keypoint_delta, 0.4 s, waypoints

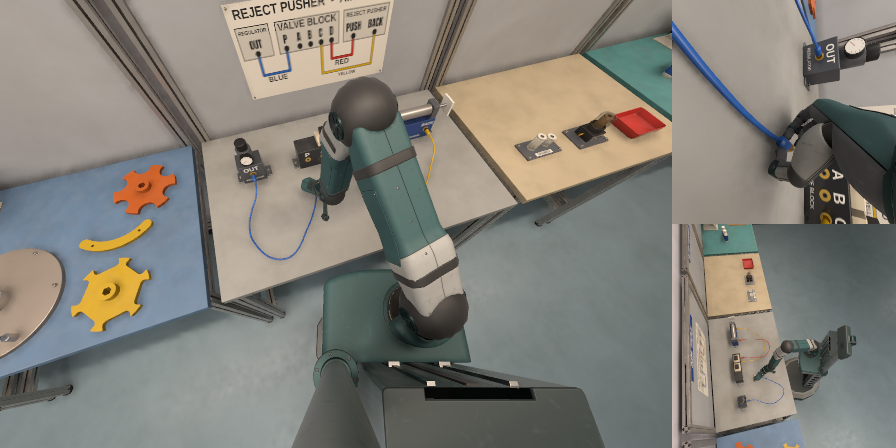R -70 770 525, 23 85 47, -90 0 44, 7, tips 17 31 105, 18 63 106, 6 44 66. Base. Head 0 64. Camera 1628, 0 90 44, 100 0 0

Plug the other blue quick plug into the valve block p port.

R498500495495501500504502495t501506499i500496500m500500503 B500500500
